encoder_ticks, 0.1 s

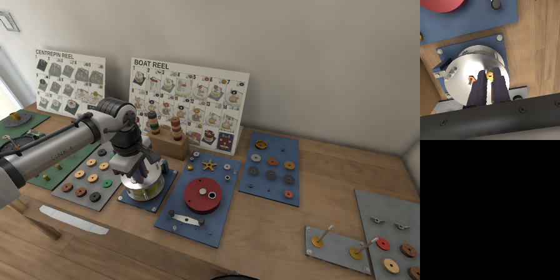R joints -108 107 91 116 -105 -81 -98, 526 329 122, 0 0 -100, -100 -1 0, 12. Torso joints 646. Base. Head 18 43. Camera 249 26 603, 70 23 -68, 31 -95 0
819,3264,3087,3371,856,1123,938,12,646,0,0,2048,2253,2536

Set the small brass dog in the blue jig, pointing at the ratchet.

821,3261,3095,3373,862,1128,925,9,646,0,0,2048,2252,2537
